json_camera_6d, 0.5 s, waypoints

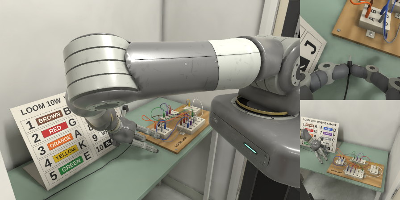R -66 176 927, 35 45 82, 91 5 -42, 1, tips 0 -14 158, 30 104 172, 0 10 161, -30 105 171. Base. Camera 562, 1 -92 -38
{"arm": {"position": [-0.066, 0.176, 0.927], "rotation": [0.229, -0.892, 0.390, 0.907, 0.049, -0.419], "gripper": 0.001, "thumb": [0.000, -0.014, 0.158], "index": [0.030, 0.104, 0.172], "middle": [0.000, 0.010, 0.161], "ring": [-0.030, 0.105, 0.171]}, "base": [0.000, 0.000, 0.000]}

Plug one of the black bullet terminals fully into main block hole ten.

{"arm": {"position": [-0.064, 0.162, 0.923], "rotation": [0.280, -0.862, 0.422, 0.891, 0.071, -0.448], "gripper": 0.001, "thumb": [0.000, -0.010, 0.156], "index": [0.030, 0.095, 0.176], "middle": [0.000, 0.002, 0.156], "ring": [-0.030, 0.095, 0.176]}, "base": [0.000, 0.000, 0.001]}
